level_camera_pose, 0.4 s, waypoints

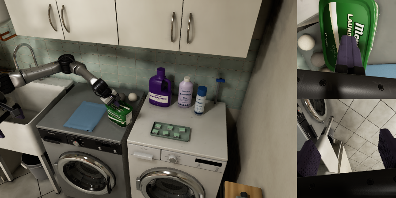R -536 581 637, 7 100 4, -29 6 -96, 94. L -201 843 1113, 46 87 18, -67 47 -58, 0. Base. Camera 1006, 0 59 81, 100 0 0
R366645409507600504471506404094 L450711528546587518433547442000 B500500500

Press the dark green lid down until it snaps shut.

L455716533542591504426537444000
